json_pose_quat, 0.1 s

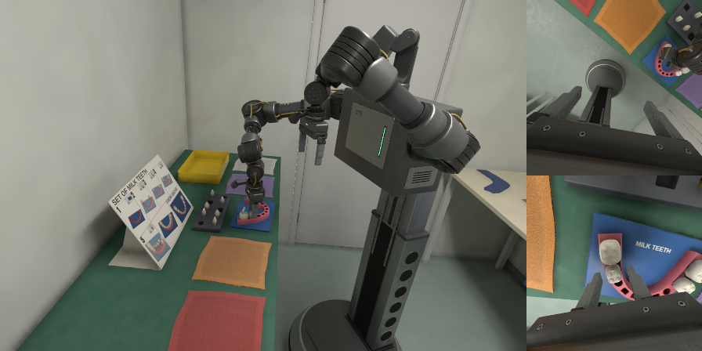R 426 -281 863, 0 -4 -100, -3 -100 4, 44. L 313 -47 1213, 0 0 -100, 0 -100 0, 110. Base. Camera 804 818 1588, -32 -85 -43, -94 33 6
{"right": {"position": [0.426, -0.281, 0.863], "rotation": [0.021, 1.000, -0.014, 0.003], "gripper": 0.044}, "left": {"position": [0.313, -0.047, 1.213], "rotation": [0.000, -1.000, 0.000, 0.000], "gripper": 0.110}, "base": [0.000, 0.000, 0.000]}

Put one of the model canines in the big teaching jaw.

{"right": {"position": [0.426, -0.280, 0.882], "rotation": [0.020, 1.000, -0.014, 0.001]}}
